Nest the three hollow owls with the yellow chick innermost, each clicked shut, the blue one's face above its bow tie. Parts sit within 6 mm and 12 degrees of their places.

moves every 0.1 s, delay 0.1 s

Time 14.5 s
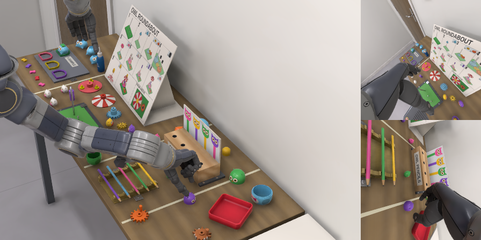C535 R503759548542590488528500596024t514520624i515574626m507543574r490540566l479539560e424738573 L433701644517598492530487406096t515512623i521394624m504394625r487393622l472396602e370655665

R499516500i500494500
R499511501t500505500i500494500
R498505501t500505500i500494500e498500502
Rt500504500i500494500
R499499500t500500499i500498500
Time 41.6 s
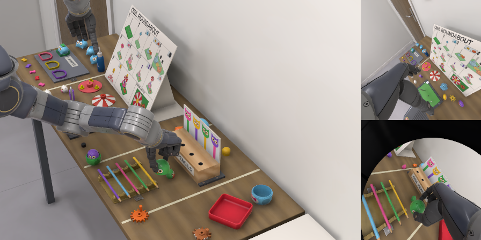C535 R477750566501600500548499588020t515523624i515572625m507545563r490543556l478542550e423725591 L433701644517598492530487406096t515512623i521394624m504394625r487393622l472396602e370655665

R451501526500493501500e465475538
R452499526500494501500e461475534
R453498527500494501500e458469533
R454498528500493501500e455463531
R454498527499493501500e453457526
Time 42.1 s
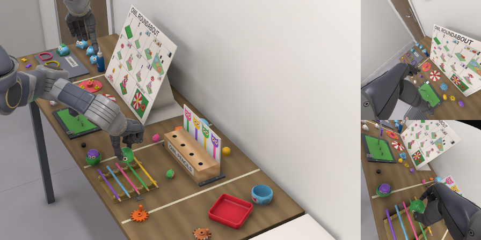C535 R454750579501600501538499593020t515523624i515572625m507545563r490543556l478542550e401709610 L433701644517598492530487406096t515512623i521394624m504394625r487393622l472396602e370655665

R456498525499494501500e449464517
R460497522500494501500e449479507
R468499516500495500500t502521494i503479494e457489499
R478503510500497500500t502515497i502486497
R487506505500498501500t501509498i501491498
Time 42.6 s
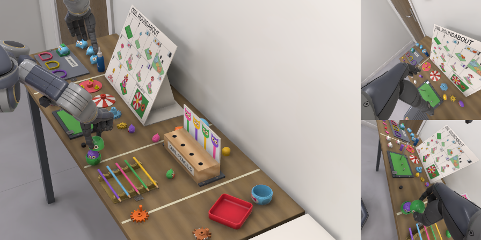C535 R435750589501600500529500596021t515523624i515572625m507545563r490543556l478542550e377698614 L433701644517598492530487406096t515512623i521394624m504394625r487393622l472396602e370655665

R494505502
R498503500
Rt501510498
R500500500
hold
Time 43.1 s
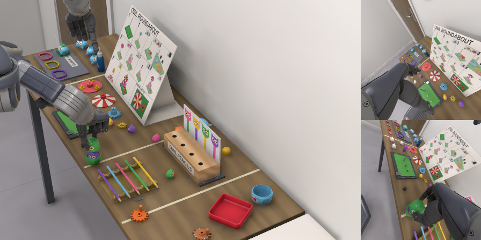C535 R434752590500600500528500596022t515522624i515572625m507545563r490543556l478542550e375698613 L433701644517598492530487406096t515512623i521394624m504394625r487393622l472396602e370655665

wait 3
R499500499
R500500499
R500500499
hold
hold
R499506499
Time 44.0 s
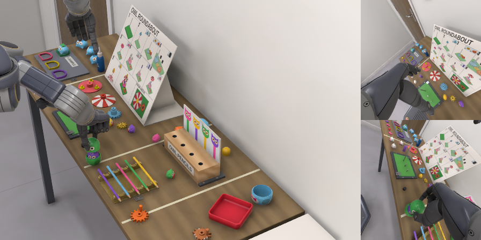C535 R434752590500600500528500596022t516522624i515572625m507545563r490543556l478542550e375698613 L433701644517598492530487406096t515512623i521394624m504394625r487393622l472396602e370655665

R499513499
R500513499
R500510499
R499508500
R499507500
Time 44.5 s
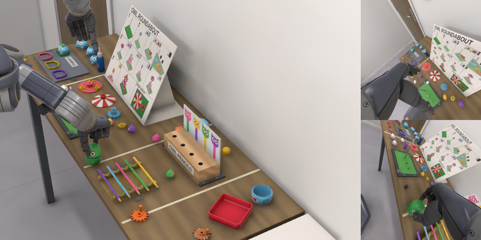C535 R434758590500600500528500596022t516522624i515572625m507545563r490543556l478542550e375701613 L433701644517598492530487406096t515512623i521394624m504394625r487393622l472396602e370655665

R500506499e502499501
R499505499
R499506499t500512498i502489499
R500507499t500514497i502486498
R500506499500500500500t500516496i502484497
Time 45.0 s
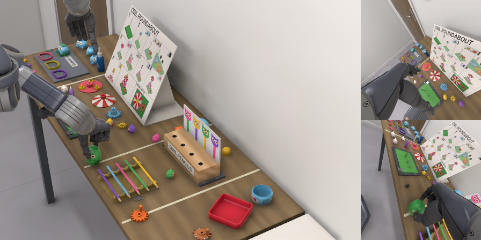C535 R434760590500600500528500596022t515522624i515573625m507545563r490543556l478542550e375701613 L433701644517598492530487406096t515512623i521394624m504394625r487393622l472396602e370655665

Rt500519496i502482496
Rt501521495i503480495
Rt501523494i503478494
R500504499
R500495499
R500485498
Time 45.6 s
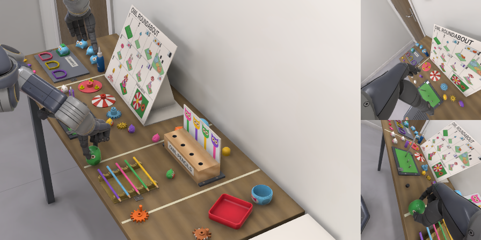C535 R434760590500600500528500596021t515522624i516572625m507545563r490543556l478542550e375701613 L433701644517598492530487406096t515512623i521394624m504394625r487393622l472396602e370655665

R504473496500502500500t502520496i502482496
R509467492500504500500t502513498i501489498e517492505
R521470484500509500500t501510498i500491498e538484508
R533476477500513500500t501511498i500489498e556470509
R541482474500515500500t501513497i501486497e562469503
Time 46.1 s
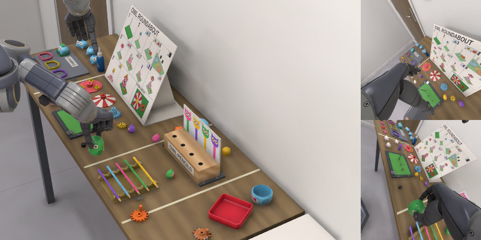C535 R441746585500600500537500593021t515522624i515573625m507545563r490543556l478542550e390693616 L433701644517598492530487406096t515512623i521394624m504394625r487393622l472396602e370655665

R544486474500515500500t502516496i502484496e556482496
R545489475500515500500t502518496i503482496e549493491
R546492476500515499500t501511498i502489498e543494489
R547494478500514499500e538495488
R547495480500513499500t501513497i501486497e534498486
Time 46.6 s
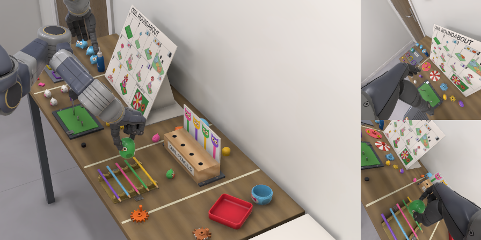C535 R466740571500600500562500579021t515522624i516572625m507545563r490543556l478542550e418686612 L433701644517598492530487406096t515512623i521394624m504394625r487393622l472396602e370655665

R548496481500513499500t501516496i501484496e531497485
R548497482500513499500t502518496i502482496e528498485
R549498483500513499500t502521495i503480495e525504485
R549499485500512499500t502523494i503478494
R549500486500512499500
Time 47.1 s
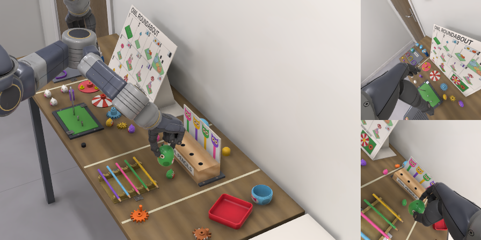C535 R493739561500600500579500562021t515523624i516572625m507545563r490543556l478542550e434687603 L433701644517598492530487406096t515512623i521394624m504394625r487393622l472396602e370655665

R549501486500512499500
R549501487500511499500e522501480
R550502489500511499500e521498480
R550503490500511499500e521499478
R550505490500510499500e520504475
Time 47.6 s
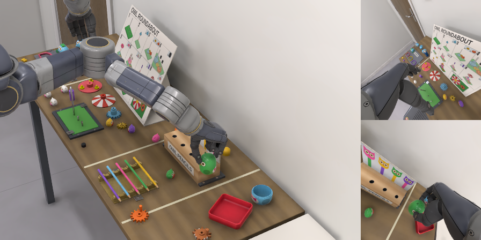C535 R521740553500600500590500543020t515523624i515572625m507545563r490543556l478542550e447687591 L433701644517598492530487406096t515512623i521394624m504394625r487393622l472396602e370655665

R550506490500510499500e520505472
R547508491500510499500e520504470
R541509494500508499500
R534510496500506499500
R522512498500505499500
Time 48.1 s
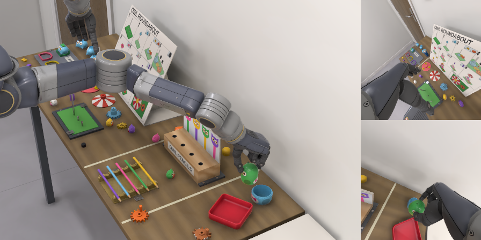C535 R548745547499600500596501527020t515523624i515572625m507545563r490543556l478542550e457689574 L433701644517598492530487406096t515512623i521394624m504394625r487393622l472396602e369655665

R512511500
R504508502500501499500t501519495i502481495
R500504501t500512498i501488498
R499501501500500499500t500509498i501490498
R498500501
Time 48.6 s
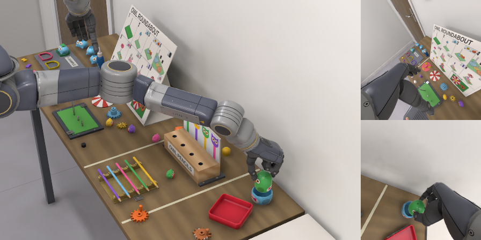C535 R552749547500600500597500524021t515522624i514572625m507545563r490543556l478542550e458691571 L433701644517598492530487406096t515512623i521394624m504394625r487393622l472396602e369655665

hold
hold
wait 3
R498498501
hold
R498498500
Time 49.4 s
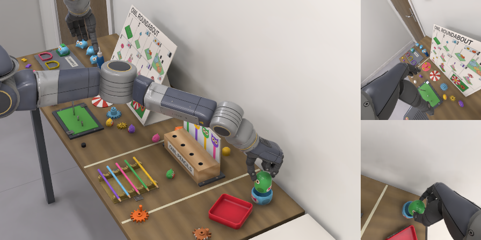C535 R552749548500600500597500524022t515522624i514572625m507545563r490543556l478542550e458691571 L433701644517598492530487406096t515512623i521394624m504394625r487393622l472396602e369655665

hold
R498498500
R498499500
R499506501
R499513501
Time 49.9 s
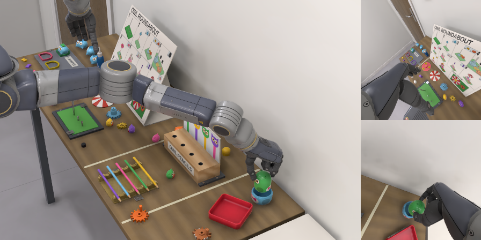C535 R552750548500600500597500524022t515522624i514572625m507545563r490543556l478542550e458692571 L433701644517598492530487406096t515512623i521394624m504394625r487393622l472396602e369655665

R499517501
R499515500
R498511500
R498507500t500508499i501493499
R499503500t500503500i501498500
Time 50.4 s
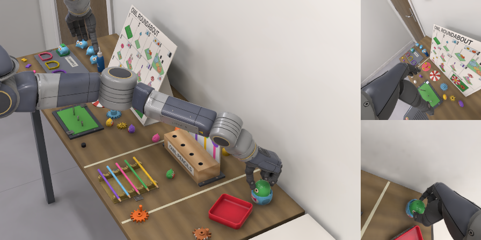C535 R552758548500600500597500524022t515522624i514572625m507545563r490543556l478542550e458696570 L433701644517598492530487406096t515512623i521394624m504394625r487393622l472396602e369655665

R499501500t500499500i500501500
Rt500498500i500502500
R498499500t500497500i499503500
Rt500496500i500504500
Rt500496500i500503500m500499503r500499502l500499502
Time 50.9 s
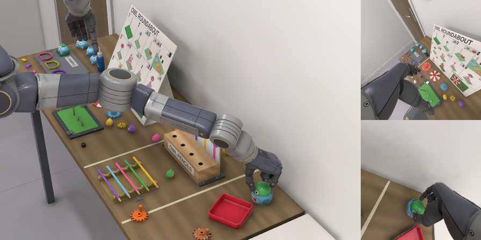C535 R552758548500600500597500524028t515517625i514577625m507545563r490543556l478542551e458696570 L433701644517598492530487406096t515512623i521394624m504394625r487393622l472396602e369655665

Rm500499506r500499504l500499503
R498497500m500500507r500497505l501498506 L498499501
R498488500m500500506r500499506l500500504e502491501 L497499506500499500500
R498477501t500497500i500504500m499500505l500500502e501487504 L496499511500497500500
R494466507498498499500t500493500i500508500m499499504r500500504l500500502e497486512 L494500514500496500500e493494504
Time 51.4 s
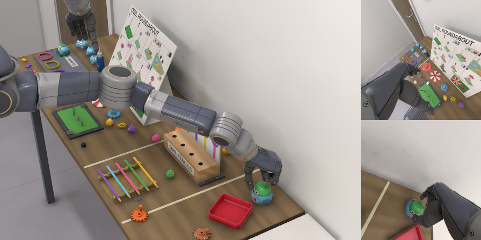C535 R552754548500600500597500524031t515515625i514578625m507544571r490541563l478540556e458693571 L433701646517598492532487406096t515512623i521394624m504394625r487393622l472396602e368655667

R489461514496496499500e493485521 L493500516500496500500e491489504
R482462526494493498500 L492499519500495499500e490492506
R476468535491490497500r500500501l500500502 L492499522500494499500e490498508
R473472539489487496500i501500500 L491500523500494500500
R473475538489486496500 L491500522500495500500
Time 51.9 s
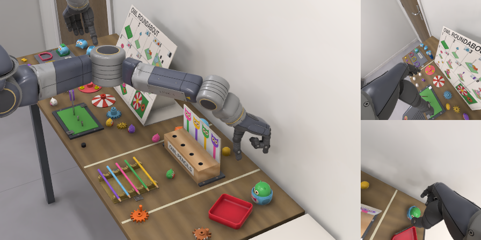C535 R542735562506599487592499539040t515509625i515585625m506543574r490540566l478540559e447688590 L429701657518598494541487410096t515512623i521394624m504394625r487393622l472396602e363652671

R475479538489486495500l501499501e469502532 L491499519500495500500
R476484538489487494500e467502530 L492499517500495500500
R476488539489487494500 L493499514500496500500
R477491539489486493500 L493500512500497500500
R478494541490486493500 L494500510500497500500
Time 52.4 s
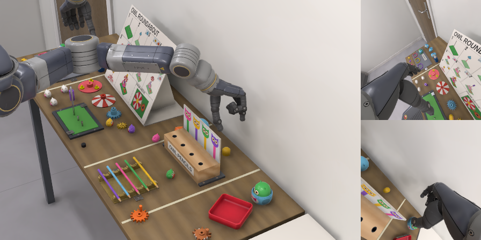C535 R530727583524593471579500562040t515508625i515585625m506543574r490540566l479539560e429691606 L426701666518598495548487413096t515512623i521394624m504394625r487393622l472396602e358652674

R478497542491487492500e466512516 L495499508
R478499544492487492500e463513514 L497499504500499500500
R477500546492487491500e463517510
R477501547492487491500e463518507
R476501548494488492500e466514505
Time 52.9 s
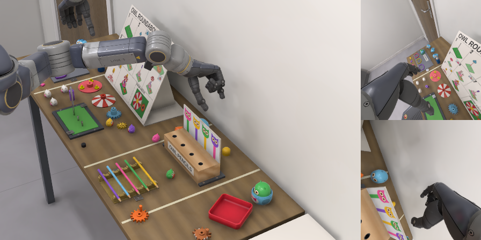C535 R519726608546582465561500579040t515509625i515585625m506543574r490540566l479539560e408699612 L425701669518598495550487414096t515512623i521394624m504394625r487393622l472396602e357652675

R477503548496492495500e471511503
R480507544498496497500e478509501
R486515535e486509499
R492523524
R499532512
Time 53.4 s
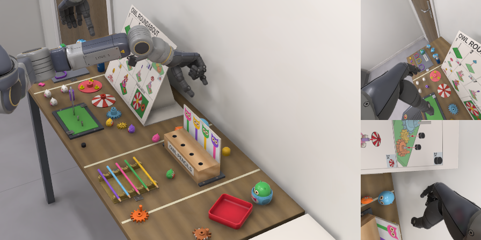C535 R511733629553577466554500584040t515509625i515585625m506543574r490540566l479539560e396705613 L425701669518598495550487414096t515512623i521394624m504394625r487393622l472396602e357652675

R503539502
R504539497e504517492
R503535497e504513493
R502526498
R501517498
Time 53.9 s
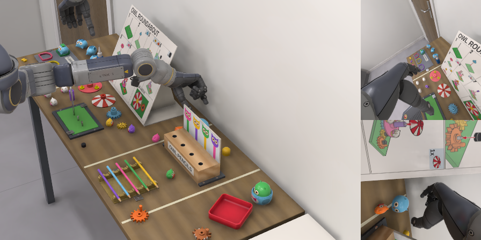C535 R512752629553578466555500584040t515509625i515585625m506543574r490540566l479539560e398713609 L425701668518598495550487414096t515512623i521394624m504394625r487393622l472396602e357652675

R500510498
hold
R499501499
hold
hold
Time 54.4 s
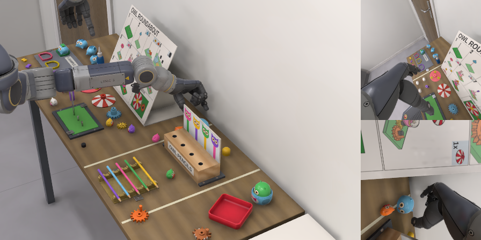C535 R513755629553578466554500584040t515509625i515585625m506543574r490540566l479539560e398715608 L425701669518598495550487414096t515512623i521394624m504394625r487393622l472396602e357652675

hold
hold
R500499499
R501499498 L498499499
hold
L499499499
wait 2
R499507499
R499515499
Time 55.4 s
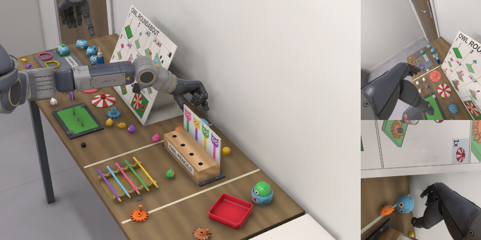C535 R513755629553578466554500584040t515509625i515585625m506543574r490540566l479539560e398716607 L425701668518598495550487414096t515512623i521394624m504394625r487393622l472396602e357652675

R499519499
R499520499t500503500i499496500
R499517500t500504500i499495500e503504498
R499513500i500495500 L499499499
Rt500503500i500495500
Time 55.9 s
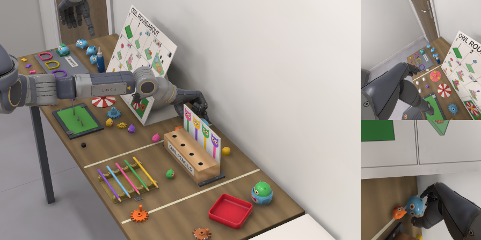C535 R513766629553578466555500584035t515512625i515581625m506543574r490540566l479539560e398719606 L425701668518598495550487414096t515512623i521394624m504394625r487393622l472396602e357652675

R499501499t500503500i500495500
R499500499i501496500
Rt501512499i501488499m500501498r500500498l500500498
Rt502521497i502480497m501500497r500500497
Rt502523496i502478495m501500497l501500497
